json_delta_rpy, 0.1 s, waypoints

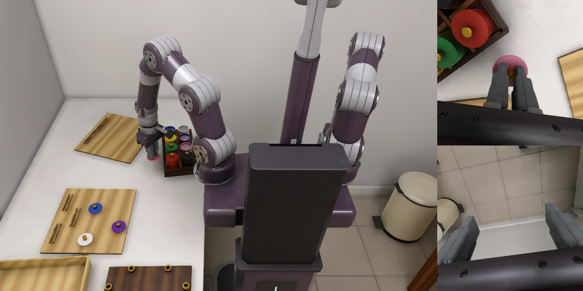R 310 -274 112, 0 0 -100, 0 100 0, 94. L 287 426 113, -1 1 -100, -81 59 1, 12. Base. Camera -732 190 1072, 74 -1 -67, -1 -100 1

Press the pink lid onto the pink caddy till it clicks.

{"right": {"position": {"x": -0.4, "y": 0.7, "z": 0.3}, "rotation": {"roll": 0.1, "pitch": 0.0, "yaw": 0.0}}, "left": {"position": {"x": 19.5, "y": -25.0, "z": 6.5}, "rotation": {"roll": -0.9, "pitch": -0.2, "yaw": 0.0}, "grip": 0.00}, "base": {"forward": 0.3, "left": -0.1, "turn_left": 0.0}}
